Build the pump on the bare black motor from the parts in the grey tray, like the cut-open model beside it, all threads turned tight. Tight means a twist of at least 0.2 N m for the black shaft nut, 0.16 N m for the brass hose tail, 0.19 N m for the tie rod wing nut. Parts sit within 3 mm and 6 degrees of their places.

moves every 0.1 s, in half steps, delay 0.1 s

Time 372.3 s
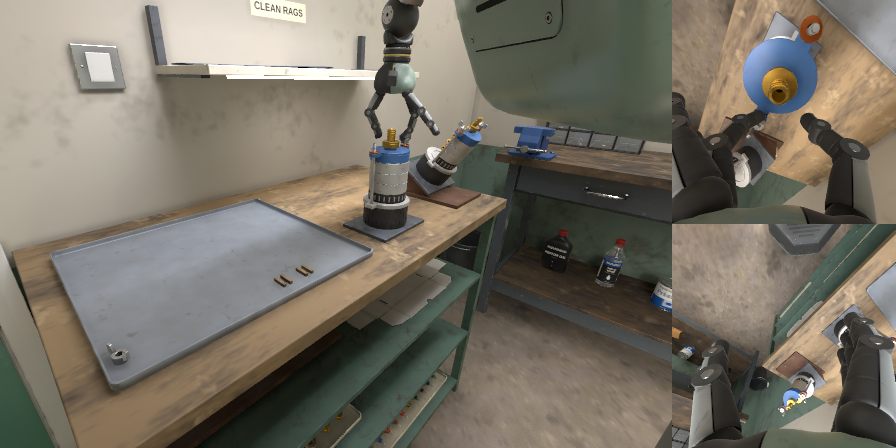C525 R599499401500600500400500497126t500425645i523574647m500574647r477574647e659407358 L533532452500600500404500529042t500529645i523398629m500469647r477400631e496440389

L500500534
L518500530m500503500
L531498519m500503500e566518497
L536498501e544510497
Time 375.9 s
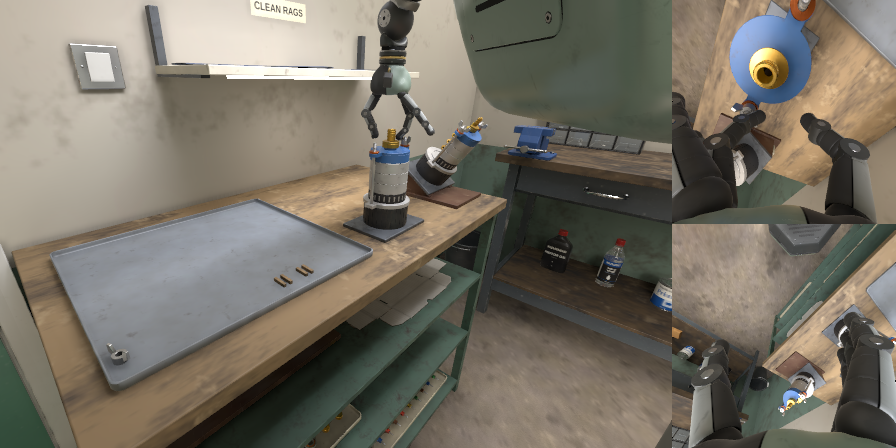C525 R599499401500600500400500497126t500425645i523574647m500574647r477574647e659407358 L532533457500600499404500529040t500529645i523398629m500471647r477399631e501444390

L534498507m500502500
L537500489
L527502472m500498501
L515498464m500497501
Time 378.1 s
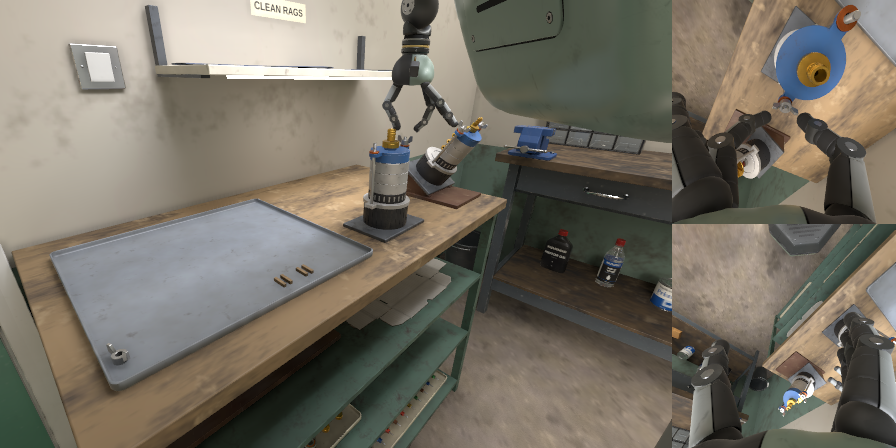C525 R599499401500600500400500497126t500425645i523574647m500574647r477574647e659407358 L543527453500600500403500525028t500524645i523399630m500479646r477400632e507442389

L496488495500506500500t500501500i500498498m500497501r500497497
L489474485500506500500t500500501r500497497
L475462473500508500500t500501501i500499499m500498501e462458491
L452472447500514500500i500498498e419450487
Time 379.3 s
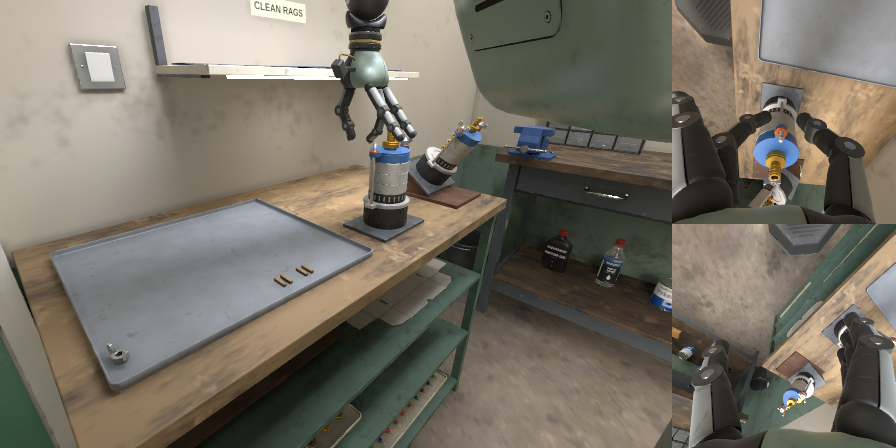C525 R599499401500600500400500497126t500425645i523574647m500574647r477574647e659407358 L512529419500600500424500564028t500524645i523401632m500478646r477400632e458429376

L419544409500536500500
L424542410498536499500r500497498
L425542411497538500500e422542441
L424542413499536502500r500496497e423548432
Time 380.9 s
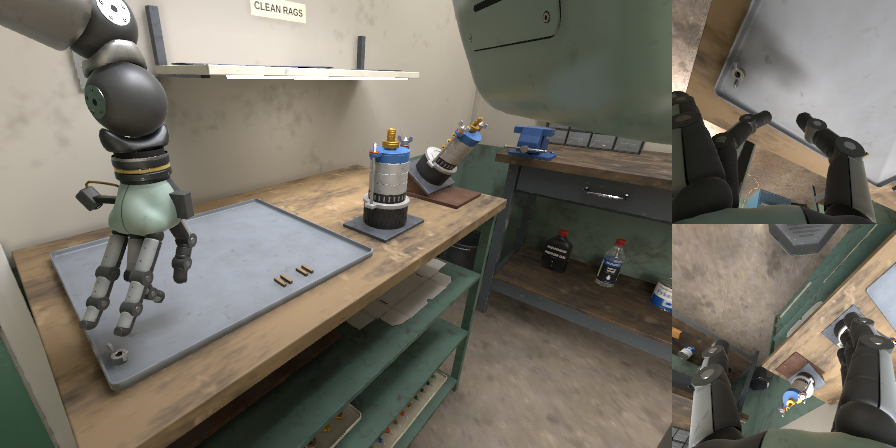C525 R599499401500600500400500497126t500425645i523574647m500574647r477574647e659407359 L443569344500600500524500597028t500524645i523401632m500478646r477399631e412466285

L469528461500516500500
L485516482500510500500
L496504495
hold
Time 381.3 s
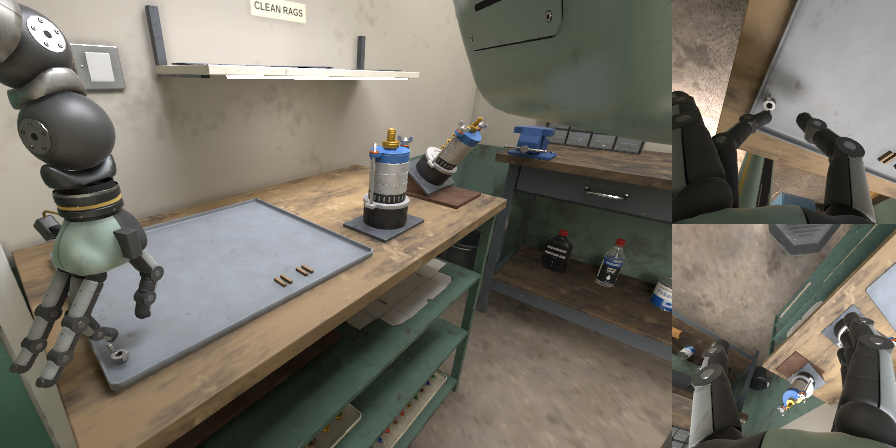C525 R599499401500600500400500497126t500425645i523574647m500574647r477574647e658407359 L435575335501600500537500593028t500524645i523401632m500478646r477399631e415465275

hold
L502498497
hold
L504498498
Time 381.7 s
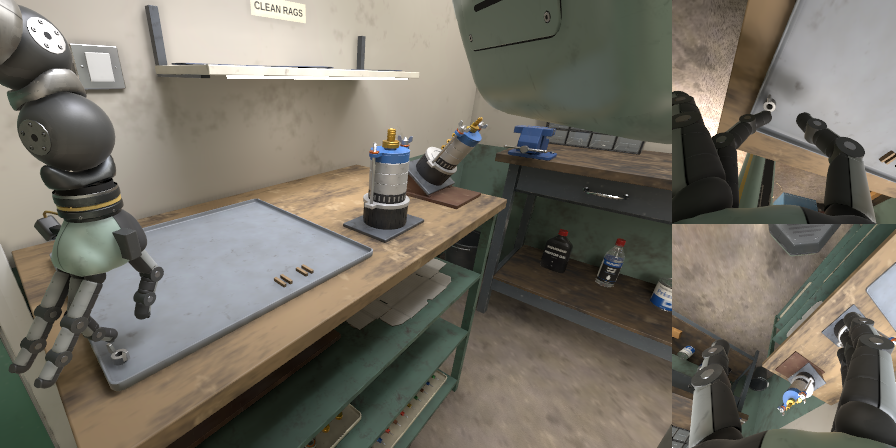C525 R599499401500600500400500497126t500425645i523574647m500574647r477574647e658407359 L435575335500600500537500593028t500524645i523401632m500478646r477399631e415465275

L506498499
hold
hold
hold
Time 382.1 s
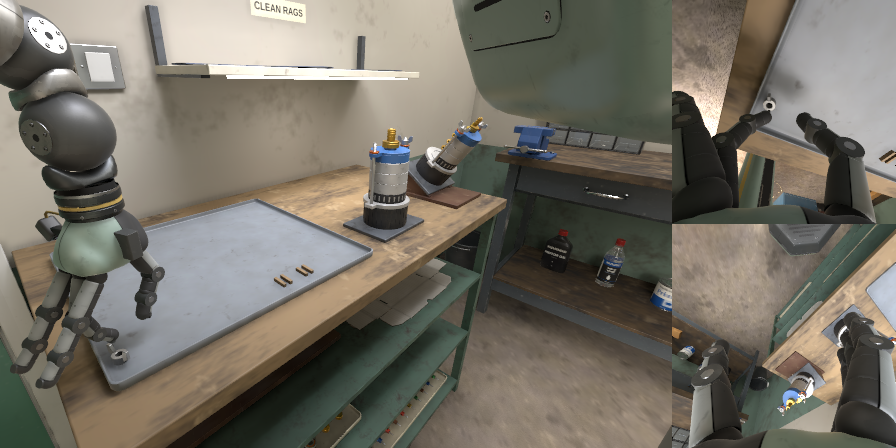C525 R599499401500600500400500497126t500425645i523574647m500574647r477574647e658407359 L435575335500600500537500593028t500524645i523401632m500478646r477399631e415465275

L503512500
L503526500
L503526500
L503520500
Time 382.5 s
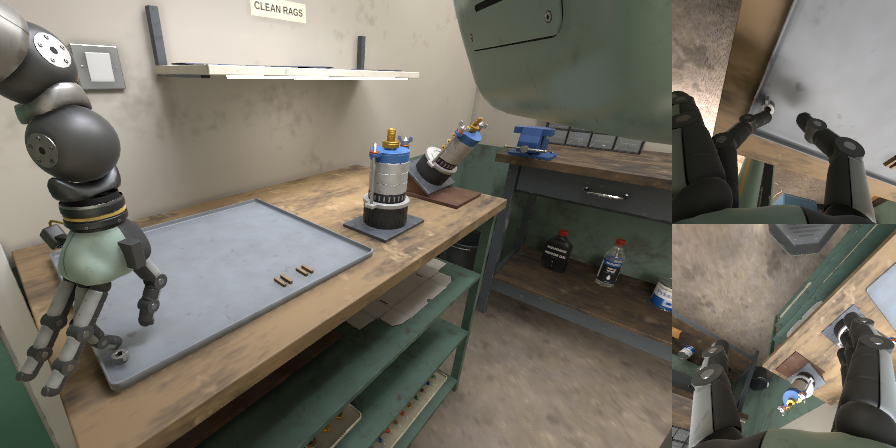C525 R599499401500600500400500497126t500425645i523574647m500574647r477574647e658407359 L435579335501600500537500593028t500524645i523401632m500478646r477399631e414466277

L503510500
L502502497
L502500497502500501500
L501500498m500499501
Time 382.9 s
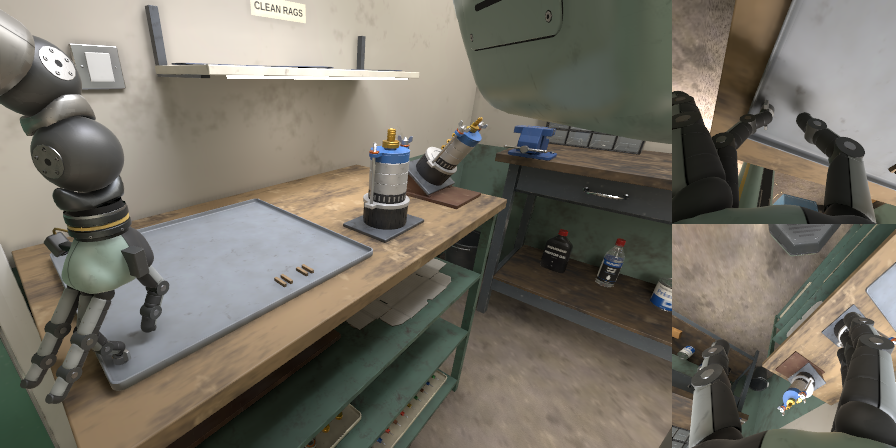C525 R599499401500600500400500497126t500425645i523574647m500574647r477574647e658407359 L435581335500600500537500593027t500524645i523401632m500479646r477399631e413466279

hold
Lm500498502
hold
L503500502m500497502
L505502506e495494518
L506502512e493494524
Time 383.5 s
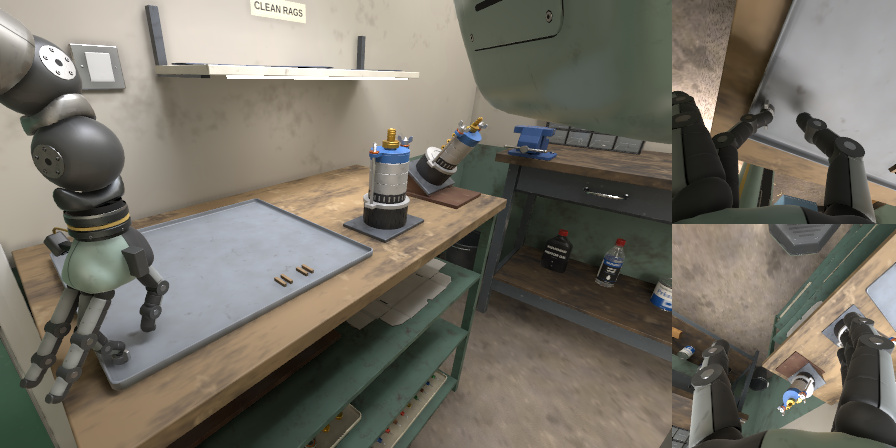C525 R599499401500600500400500497126t500425645i523574647m500574647r477574647e658407359 L435580335500600500537500593027t500524645i523401632m500479646r477399631e413466279

L508502513e492492526
L508502513
L508504513
L507504515m500504500
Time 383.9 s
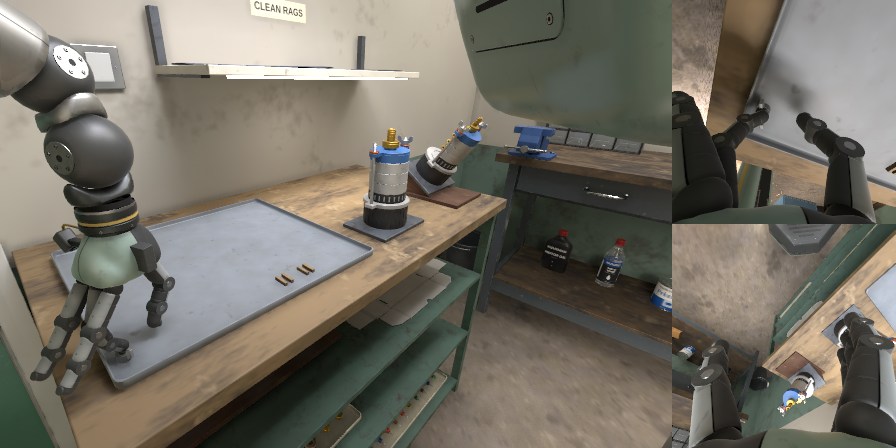C525 R599499401500600500400500497126t500425645i523574647m500574647r477574647e658407359 L437580338500600499537501593032t500524645i523401632m500474647r477399631e412464284

L507504515m500506500
L506504512m500509499
Lm500511499
L504500505m500513498
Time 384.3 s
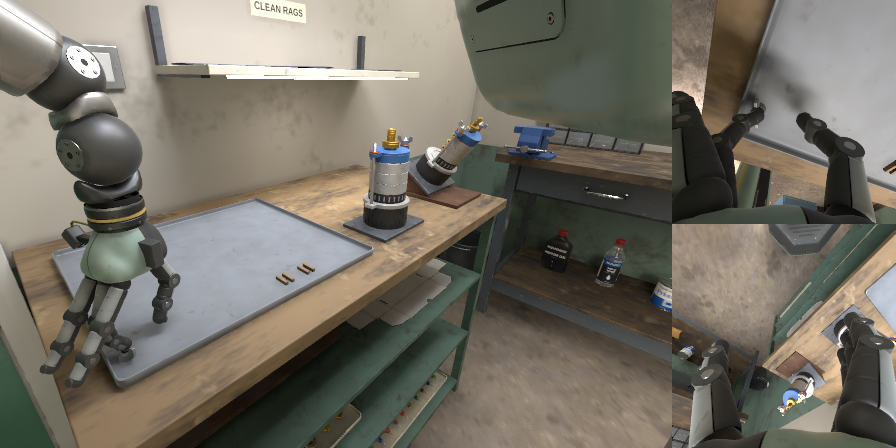C525 R599499401500600500400500497126t500425645i523574647m500574647r477574647e658407359 L438580340499600499537502593036t500524645i523401632m500470648r477399631e411464287

L501492498m500508499
L502478497m500501500
L502468497m500497500
L501472498
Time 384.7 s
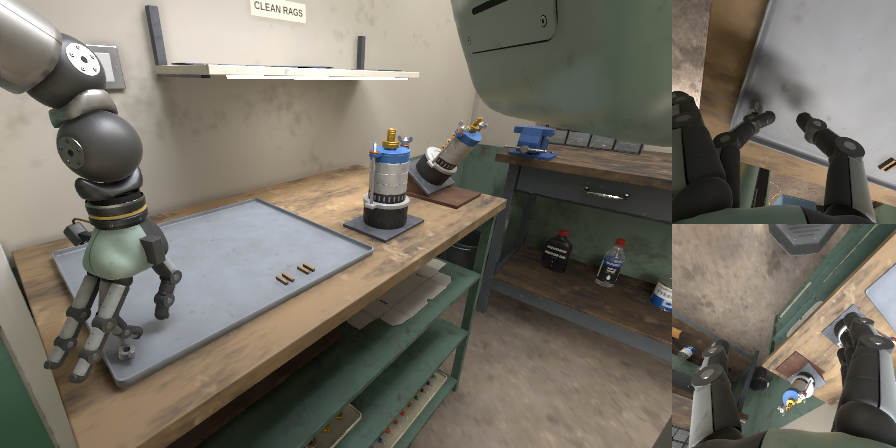C525 R599499402500600500400500497126t500425645i523574647m500574647r477574647e658407358 L438579341500600500537500593024t500524645i523401632m500482646r477399631e412464286

Lm500497500
hold
Lm500499500
hold
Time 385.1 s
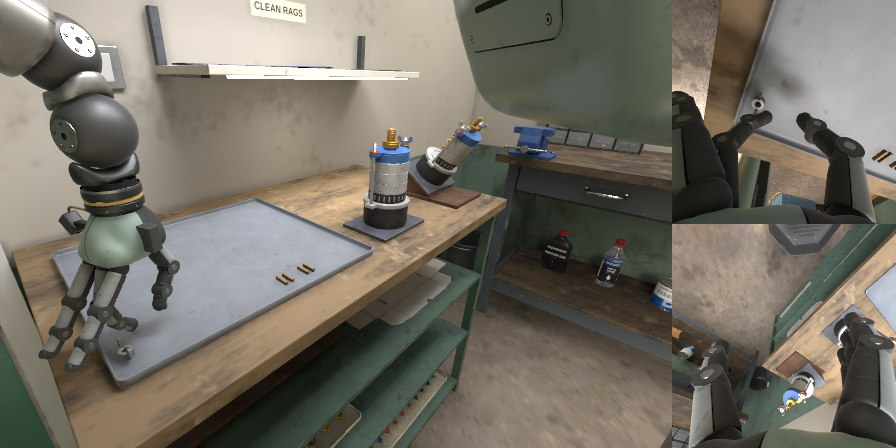C525 R599499401500600500400500497126t500425645i523574647m500574647r477574647e658407359 L438575340500600500537500593028t500524645i523401632m500479647r477399631e412464284

L500502490500504500500
L496506478500512500500
L493512471500516500500
L493518471500516500500
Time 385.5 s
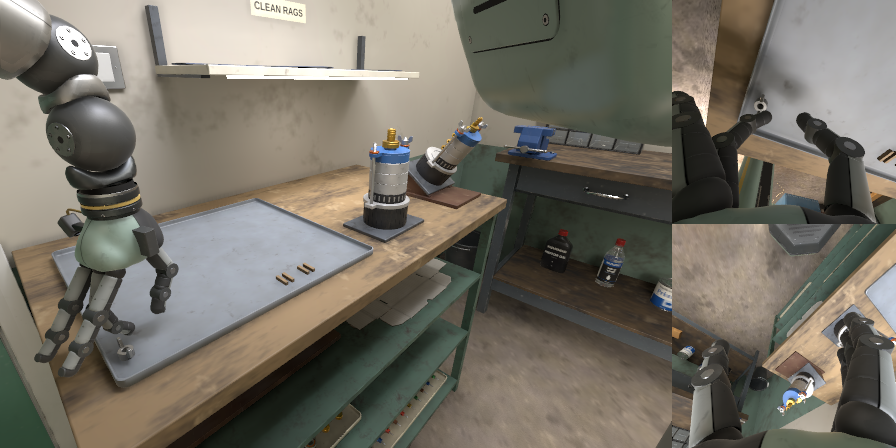C525 R599499401500600500400500497126t500425645i523574647m500574647r477574647e658407358 L437576339500600500541500591028t500524645i523401632m500478647r477399631e412463282

L497518481500512500500
L500518490e500508500
L500512497e498506503
Le499502504
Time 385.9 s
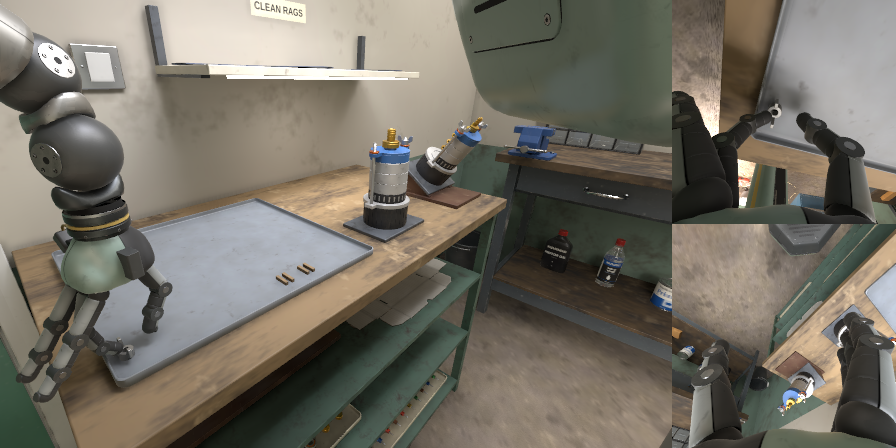C525 R599499401500600500400500497126t500425645i523574647m500574647r477574647e658407359 L436581334500600500549500587028t500524645i523401632m500478647r477399631e413463280

hold
hold
Lm500499501
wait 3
L506500502m500498501
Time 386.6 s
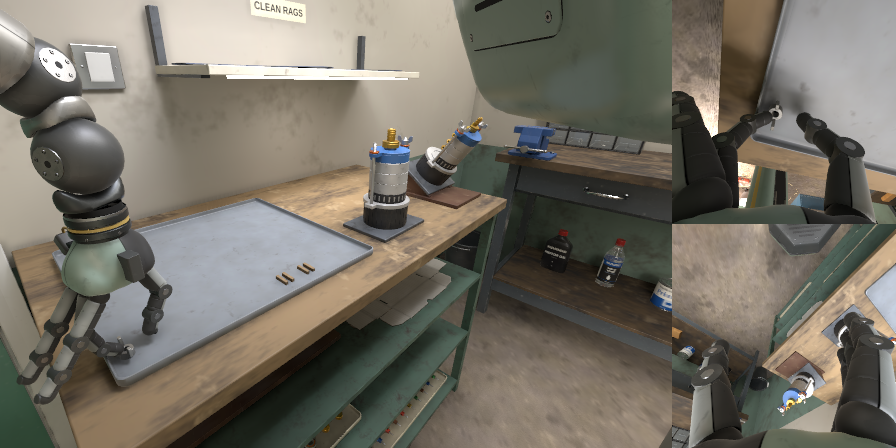C525 R599499401500600500400500497126t500425645i523574647m500574647r477574647e658407359 L436581335500600499549500587027t500524645i523401632m500479646r477399631e413463280

L508500506
L509500511
L510500517m500499501
L512502518m500501501
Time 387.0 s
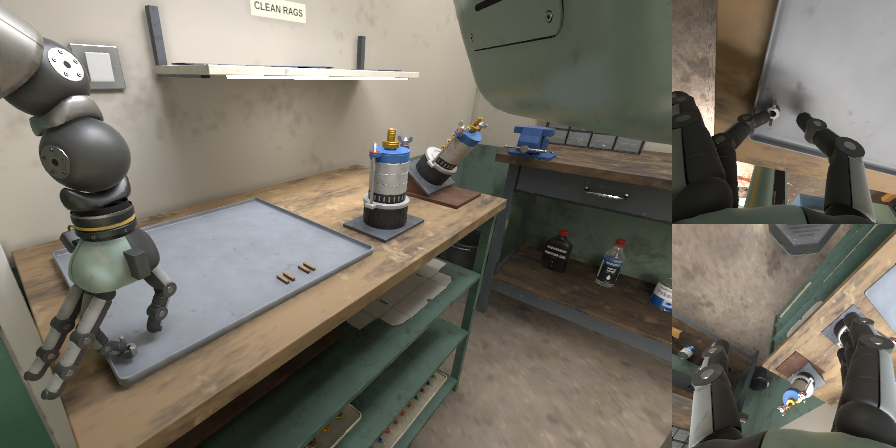C525 R599499401500600500400500497126t500425645i523574647m500574647r477574647e658407359 L437581336500600499549501587031t500524645i523401632m500475647r477399631e412464282

L512502518m500504501
L510502514m500506500
Lm500509499
L502504504m500511499
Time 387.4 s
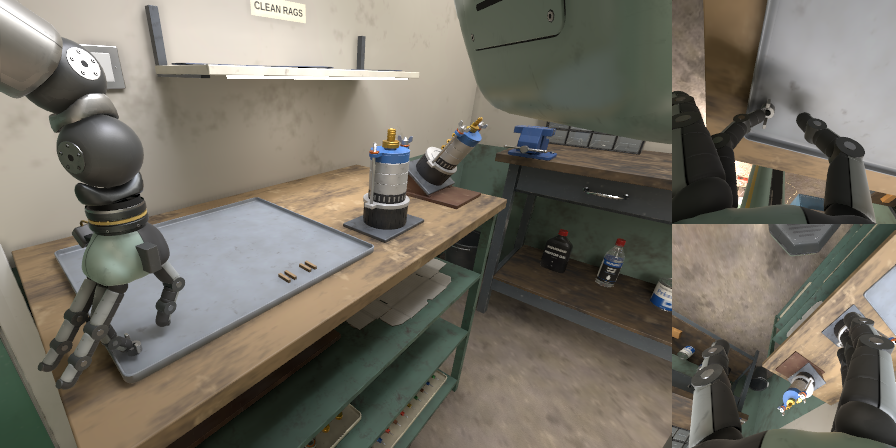C525 R599499401500600500400500497126t500425645i523574647m500574647r477574647e658407359 L438581339500600499548501587036t500524645i523401632m500470648r477399631e411464287

Lm500512498
Lm500512498
Lm500511498
Lm500509499
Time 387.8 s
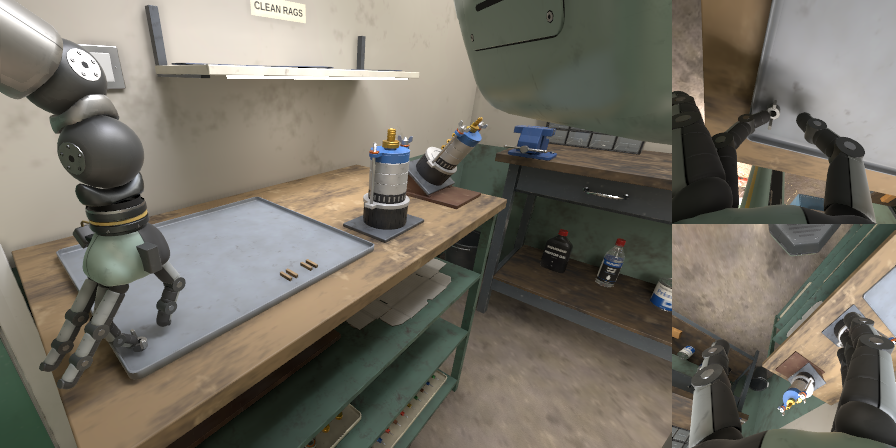C525 R599499401500600500400500497126t500425645i523574647m500574647r477574647e658407359 L438581339500600499549501587028t500524645i523401632m500478647r477399631e411464287

hold
hold
Lm500503500
Lm500501500
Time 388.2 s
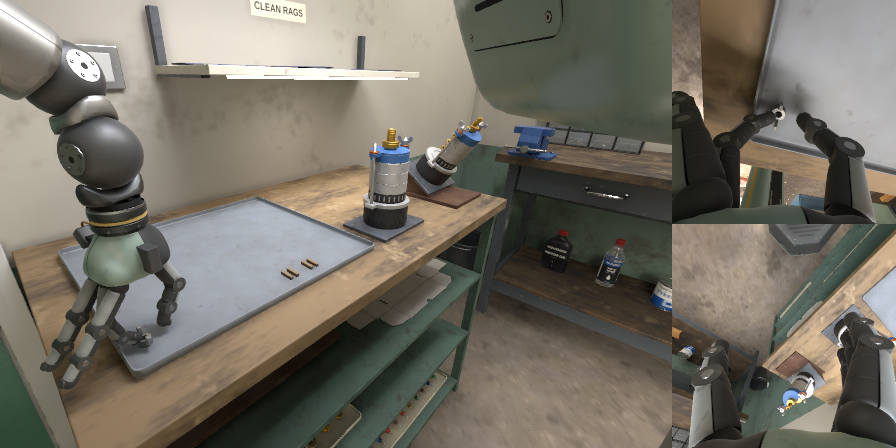C525 R599499401500600500400500497126t500425645i523574647m500574647r477574647e658407359 L438581339500600499549501587023t500524645i523401632m500483646r477399630e411464287

Lm500499500
L500498497m500498500
L497494491m500497501
L496494485m500496501
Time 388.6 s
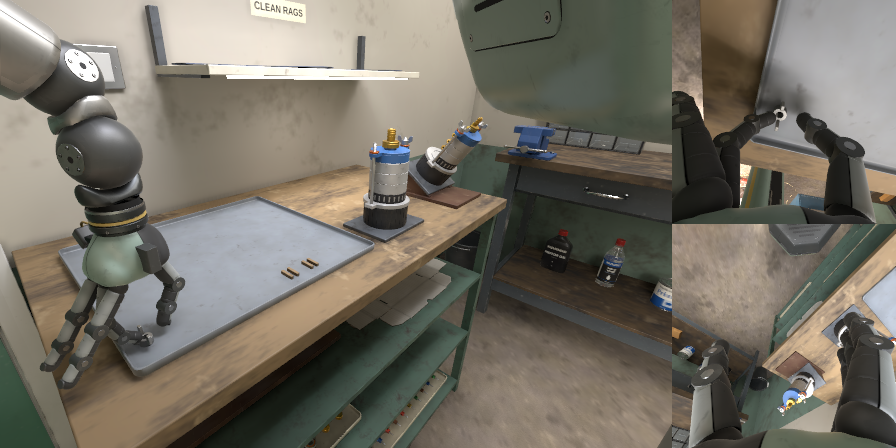C525 R599499401500600500400500497126t500425645i523574647m500574647r477574647e658407359 L438581339500600499549500587024t500524645i523401632m500483646r477399630e411464286

L496494485m500496501
L494496484m500497500
L495500482
L496502488
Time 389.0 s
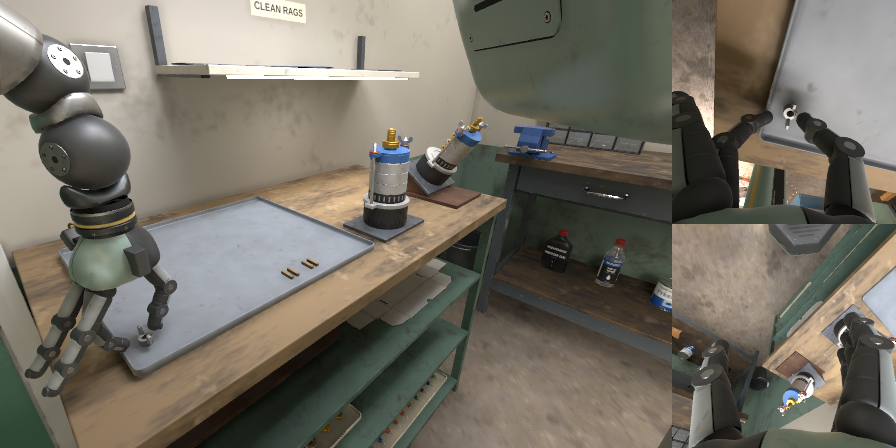C525 R599499401500600500400500497126t500425645i523574647m500574647r477574647e659407359 L437580336500600500549500587026t500524645i523401632m500480646r477399630e412463282

Lm500497501
hold
Lm500496502
Lm500495502
Lm500494502
L500496497
L502496501m500493502
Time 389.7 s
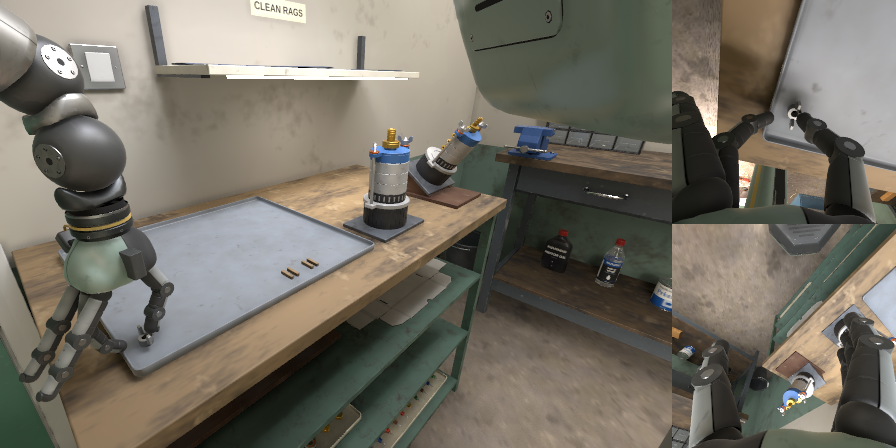C525 R599499401500600500400500497126t500425645i523574647m500574647r477574647e658407359 L436580335500600500548500587026t500524645i523401632m500481646r477399630e413463281

L507500507m500497501
L508500513502502501500m500501500
L509500516m500503499
L509500511500502500500
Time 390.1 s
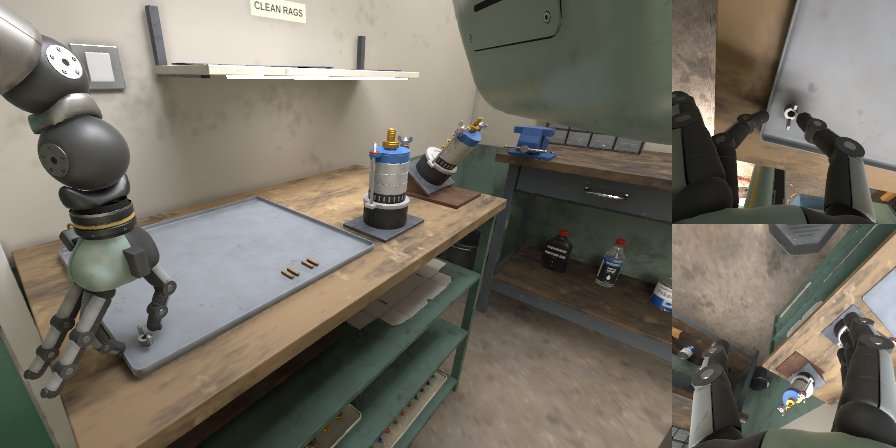C525 R599499401500600500400500497126t500425645i523574647m500574647r477574647e658407359 L437580336500600500549500587032t500524645i523401632m500474648r477399630e412463282

L505500506m500508498
Lm500511498
Lm500513497
Lm500514497
L503506502m500516497
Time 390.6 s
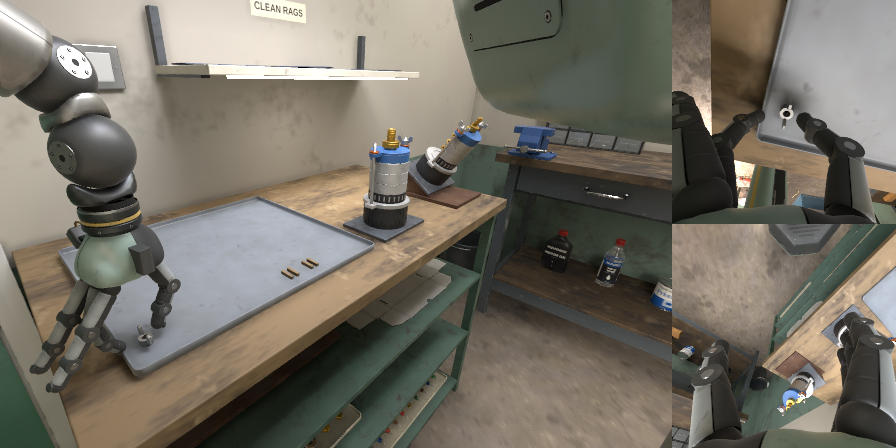C525 R599499401500600500400500497126t500425645i523574647m500574647r477574647e658407359 L437580337500600499550501587036t500524645i523401632m500470648r477399630e412463285

L503512502m500517496
L503516502m500517496
L504520505504500498500m500518497
hold
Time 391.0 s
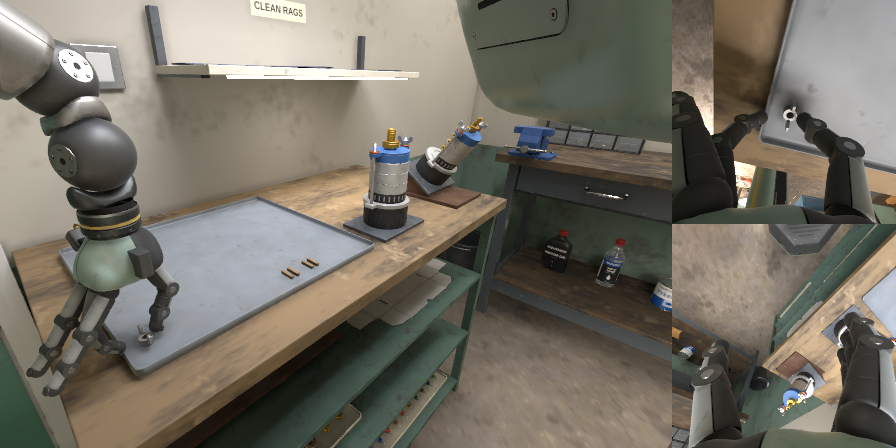C525 R599499401500600500400500497126t500425645i523574647m500574647r477574647e658407359 L437581336499600498550503587033t500524645i523401632m500474645r477398630e411463286

Lm500518499
Lm500518499
L508516510m500519499
hold
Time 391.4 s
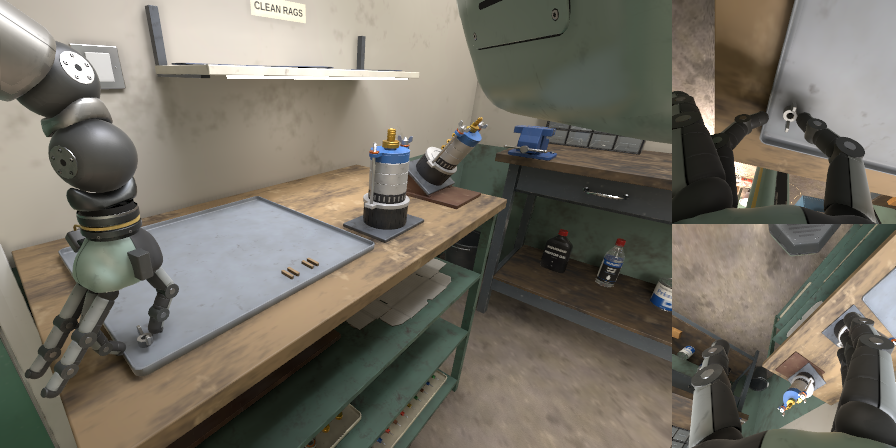C525 R599499401500600500400500497126t500425645i523574647m500574647r477574647e658407359 L437581336498600497550503587032t500524645i523401632m500475645r477398630e411463286

Lm500520500
L508510510
L508500510m500521499
L506492509
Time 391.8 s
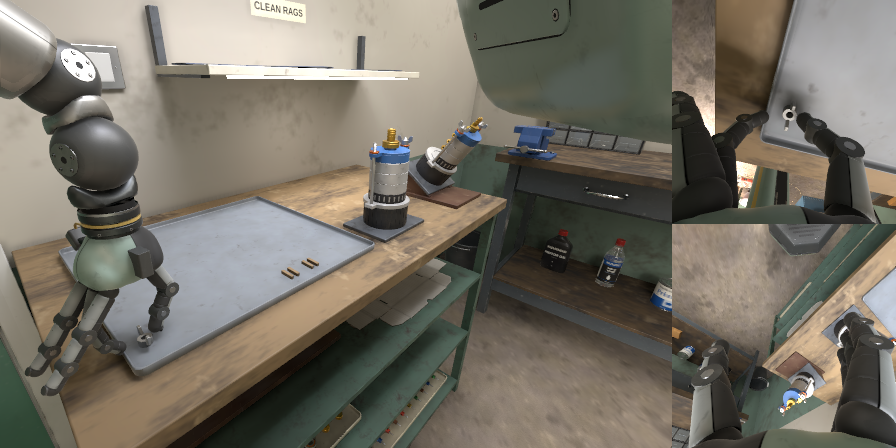C525 R599499401500600500400500497126t500425645i523574647m500574647r477574647e658407359 L437581336498600497550503587032t500524645i523401632m500475647r477398630e411463286

L506484509m500522496
L505484506
L506490499m500505497
Lm500489501
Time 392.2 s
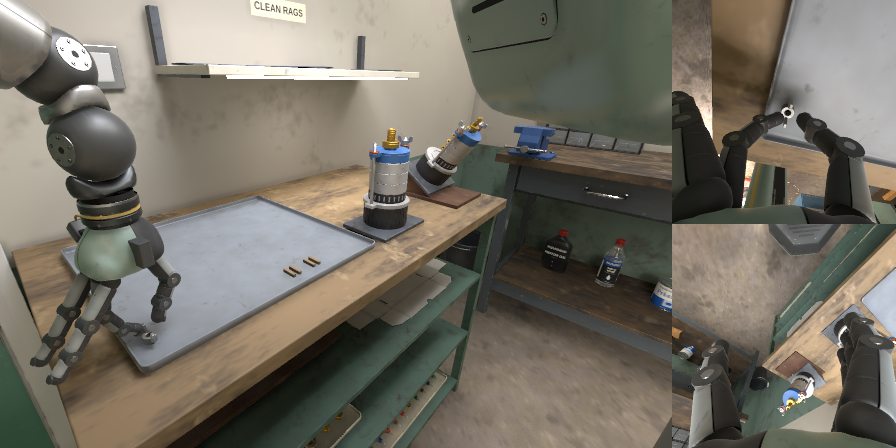C525 R599499402500600500400500497126t500425645i523574647m500574647r477574647e658407359 L437578338500600499550501587012t500524645i523401632m500494645r477398630e412463284

Lm500485502
Lm500487502
hold
L502504501
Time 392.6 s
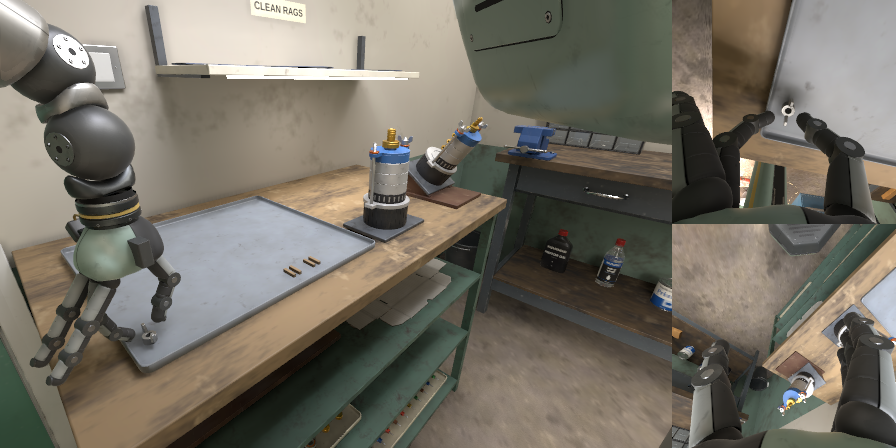C525 R599498401500600500400500497126t500425645i523574647m500574647r477574647e659407359 L438578338500600500550500587026t500524645i523401632m500480647r477398630e412463283

L505514503
L507522505500498500500
L506524502
L501518498
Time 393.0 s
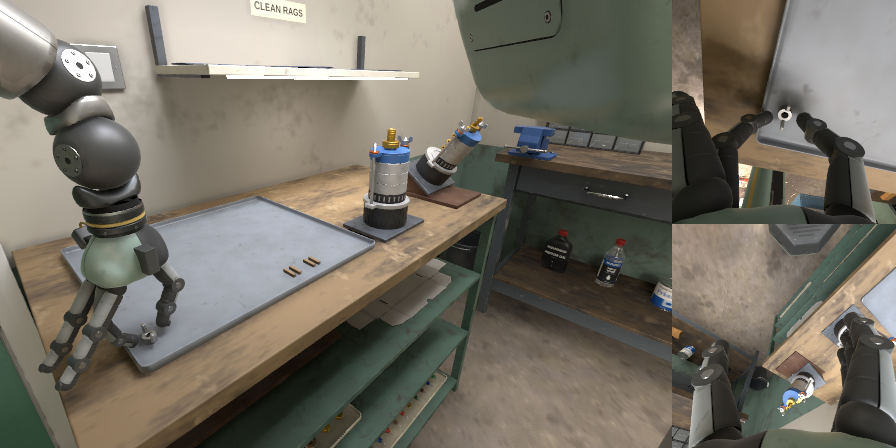C525 R599499401500600500400500497126t500425645i523574647m500574647r477574647e658407359 L438581339500600500549500587026t500524645i523401632m500480646r477398630e411463286

L501510496m500496501
Lm500494502
Lm500493502
Lm500492502
Lt500497500i500497497m500498502r500499499
L501500496t500494500m500502501
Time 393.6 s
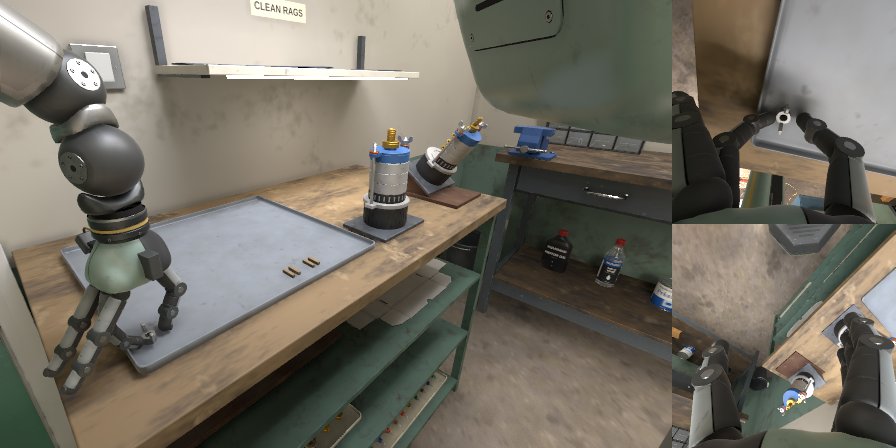C525 R599499401500600500400500497126t500425645i523574647m500574647r477574647e658407359 L438583339500600500549500587023t500523645i523401632m500483645r477398630e411463288

Lt500490500
L500500497t500495500m500504501
Lt500494499i500496496m500504500
Lt500494499m500505500
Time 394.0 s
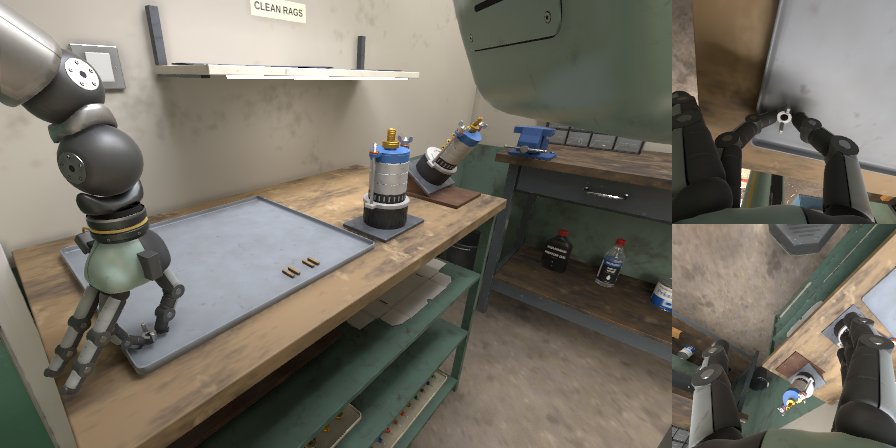C525 R599499401500600500400500497126t500425645i523574647m500574647r477574647e658407359 L438583339500600500549500587016t500518645i523402633m500485647r477399631e411463288

Lt500497499m500503499
Lt500494498i500498498m500508497r500501501
Lt500493497i500502502m500510495r500505504
L501498496t500492497i500505504m500510496r500508506
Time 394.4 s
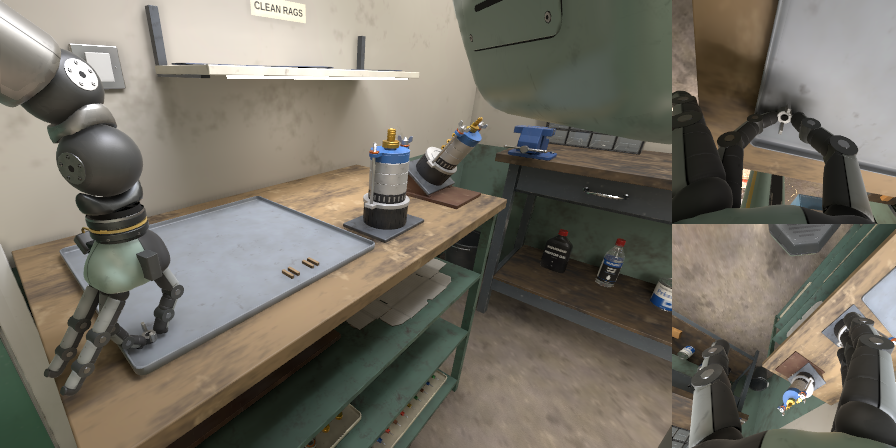C525 R599499401500600500400500497126t500425645i523574647m500574647r477574647e658407359 L438583339500600500549500587013t500517645i523403634m500486647r477400631e411463288

L502496497i500505504r500508506
L504486501i500505504r500507505
L513466506500496500500i500504503r500507504
L532452517500486500500t500493498i500503502r500507504
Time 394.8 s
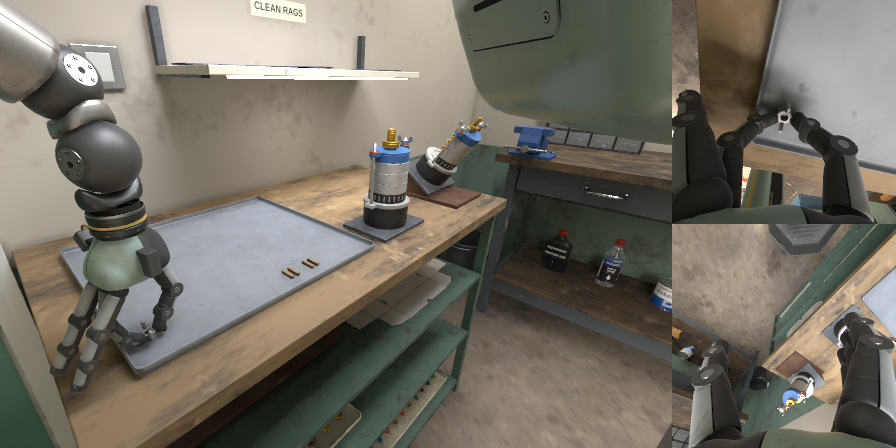C525 R599499401500600500400500497126t500425645i523574647m500574647r477574647e658407359 L439581339500600500549500587012t500516645i523408638m500486646r477409638e411463287

L565456540499470502500r500507504
L592460560499458502500i500502501r500507504
L601464568499454502500i500502501m500510496r500507504
L599462572500452500500
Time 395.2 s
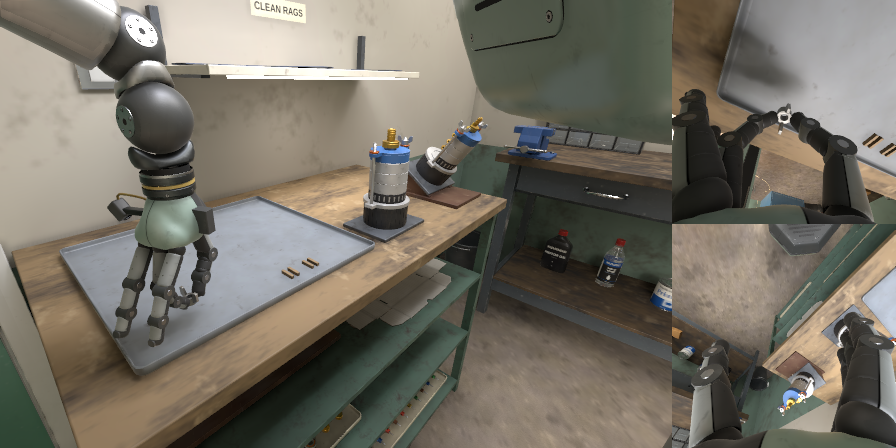C525 R599499401500600500400500497126t500425645i523574647m500574647r477574647e658407359 L454572349500600500527500596012t500516645i523411640m500486646r477417643e410464298

L591454576500450500500i500504502e518500649
L584444578500448500500
L572434582502448501500i500504502
Re499500502 L565432582500450500500i500504502e545458614
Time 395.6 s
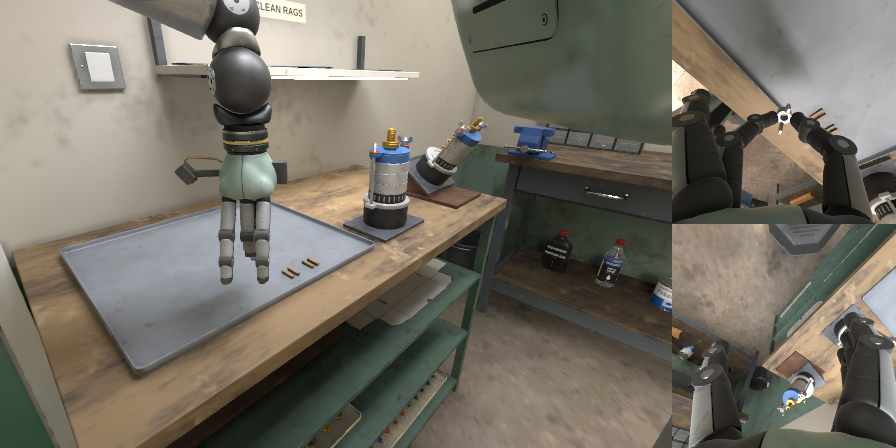C525 R599499401500600500400500497126t500425645i523574647m500574647r477574647e658407358 L473561366500600500489500599012t500516645i523415642m500486646r477420645e413465329

L561430584500452500500e552436604
L559426587500452500500i500504502e557418593
L557424586500450500500e568412581
L556424588500450500500e567420569
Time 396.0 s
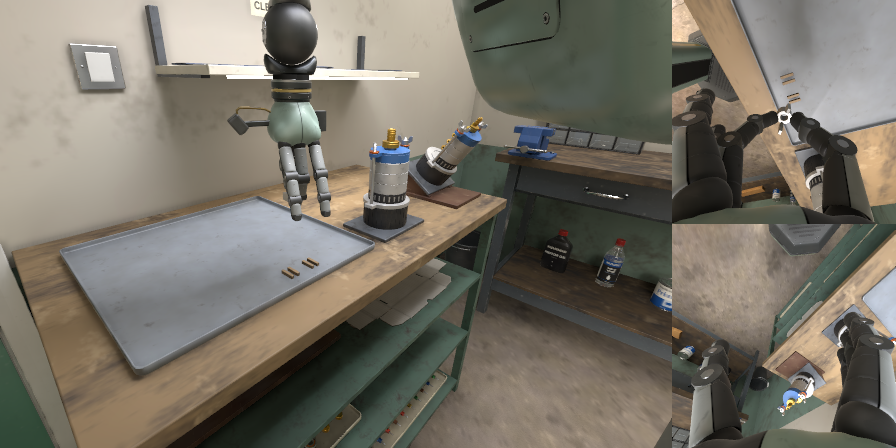C525 R599498401500600500400500497126t500425645i523574647m500574647r477574647e658407358 L486545385500600500455500589012t500516645i523419644m500486646r477421645e424452351

L557426586500452500500e574424559
L558426584500454500500e575434553
L560430586500452500500e580440549
L565438589502454501500e588448549
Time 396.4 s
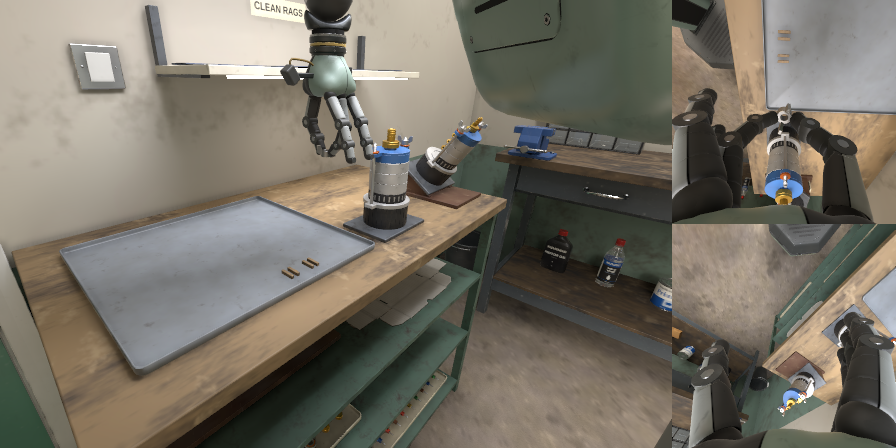C525 R599499401500600500400500497126t500425645i523574647m500574647r477574647e659407358 L499529404500600499426500567012t500516645i523420644m500486646r477421645e440435364

L569456590502458501500e594472554
L578476591501462498500e598496559
L580496585501466498500e599510557
L568516567502474501500
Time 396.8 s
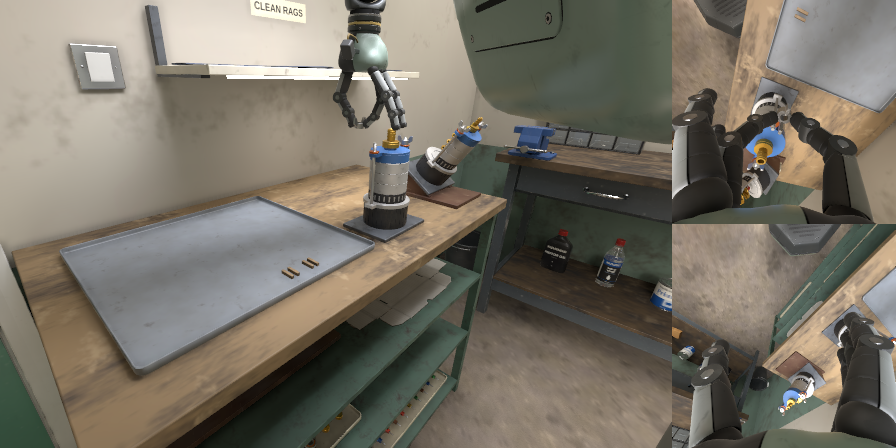C525 R599499401500600500400500497126t500425645i523574647m500574647r477574647e659407358 L516521424500600499409501541012t500516645i523420645m500486646r477421645e460427376

L540538537502486501500
L512544511503494500500
L498526499
hold
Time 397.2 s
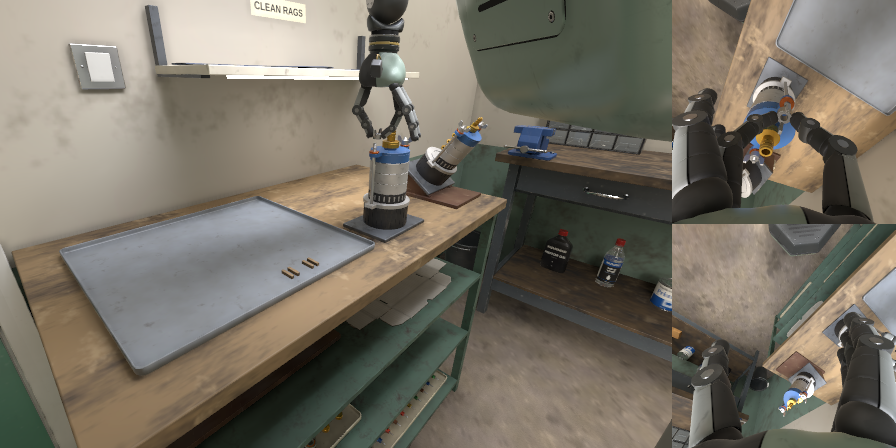C525 R600499402500600500400500497126t500425645i523574647m500574647r477574647e659407358 L524529432500600500405500531012t500516645i523420645m500486646r477421645e472433383

hold
hold
hold
hold
